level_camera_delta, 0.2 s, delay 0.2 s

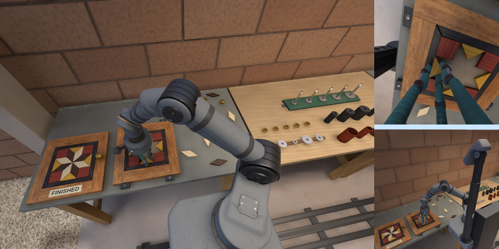R -195 733 360, -1 100 0, -94 -1 34, 29. Base. Head -10 52. Camera 768, 0 79 62, 100 0 0

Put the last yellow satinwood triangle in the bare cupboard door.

R501501499500501500515 B500500500 E499500
